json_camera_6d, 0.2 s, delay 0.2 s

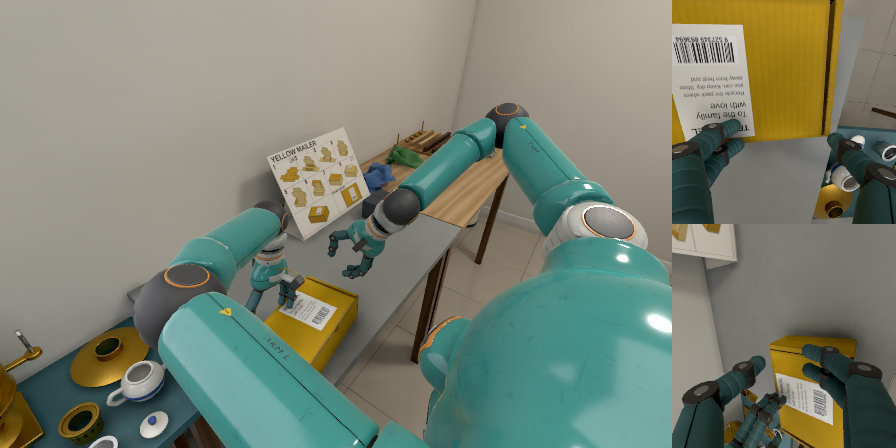R 13 90 829, -49 53 70, 69 72 -6, 39, tips 0 -29 146, 12 27 147, -12 28 146. L -146 198 754, -8 89 45, -54 34 -77, 93, tips 0 57 146, 12 -55 146, -12 -52 147. Base. Camera 679, 2 -84 -54
{"right": {"position": [0.013, 0.090, 0.829], "rotation": [0.534, -0.450, 0.716, 0.689, 0.722, -0.061], "gripper": 0.039, "thumb": [0.000, -0.029, 0.146], "index": [0.012, 0.027, 0.147], "middle": [-0.012, 0.028, 0.146]}, "left": {"position": [-0.146, 0.198, 0.754], "rotation": [0.840, 0.303, -0.451, -0.538, 0.345, -0.770], "gripper": 0.093, "thumb": [0.000, 0.057, 0.146], "index": [0.012, -0.055, 0.146], "middle": [-0.012, -0.052, 0.147]}, "base": [0.000, 0.000, 0.000]}

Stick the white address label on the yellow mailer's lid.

{"right": {"position": [0.012, 0.089, 0.831], "rotation": [0.534, -0.449, 0.717, 0.689, 0.722, -0.061], "gripper": 0.040, "thumb": [0.000, -0.029, 0.146], "index": [0.012, 0.028, 0.146], "middle": [-0.012, 0.028, 0.146]}, "left": {"position": [-0.171, 0.190, 0.769], "rotation": [0.839, 0.298, -0.456, -0.538, 0.319, -0.781], "gripper": 0.101, "thumb": [0.000, 0.057, 0.146], "index": [0.012, -0.058, 0.146], "middle": [-0.012, -0.063, 0.146]}, "base": [0.000, 0.000, 0.000]}
